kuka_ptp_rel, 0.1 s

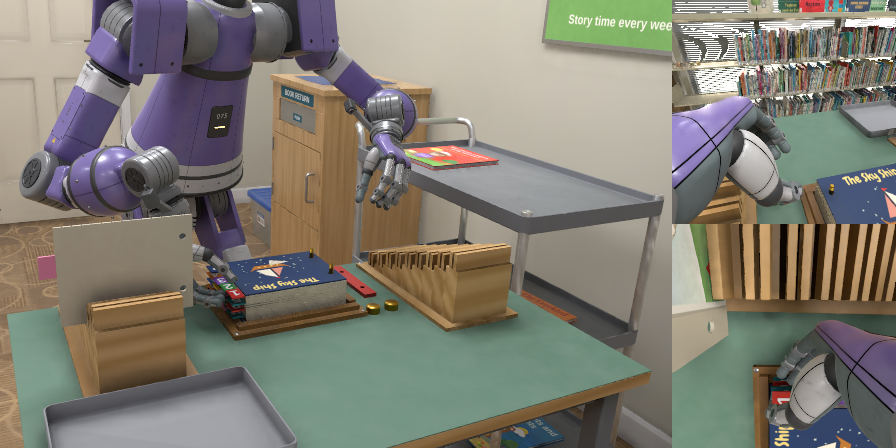R joints 8 29 4 127 41 -87 155, 388 -222 76, 66 57 -48, -37 -31 -87, 33, tips 15 23 124, 21 71 125, 4 70 125, -12 72 121. L joints 35 54 -31 134 41 -46 55, 417 81 192, 5 -58 -81, -97 18 -19, 36, tips 15 -21 125, 21 -72 125, 4 -73 125, -12 -73 122. Torso joints 456. Base. Camera 1276 -798 538, -70 65 -31, 67 74 4

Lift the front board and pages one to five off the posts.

R: PTP_REL {A1 0.28, A2 0.21, A3 0.19, A4 -0.67, A5 0.29, A6 -0.01, A7 -0.33}
R: GRIP(33.3)
L: GRIP(36.4)
